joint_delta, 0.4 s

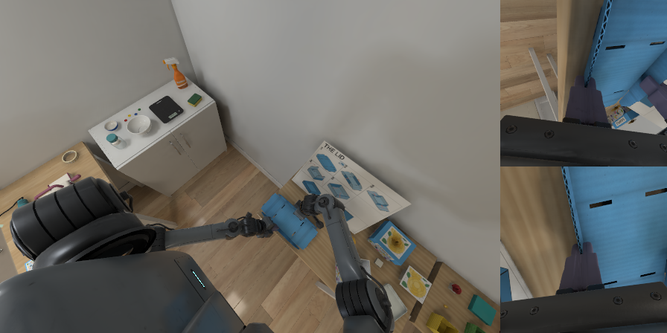R joints 46 6 -75 48 -61 -37 26, 476 -46 45, 3 0 -100, -100 0 -3, 2. L joints -18 6 -32 88 -4 -30 -64, 334 -9 27, 49 -43 -76, 84 0 54, 2. Torso joints 727. Base. Camera 202 42 936, 28 28 -92, 71 -71 0

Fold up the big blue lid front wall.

R480512470518578490478528 L539472556496367357598498
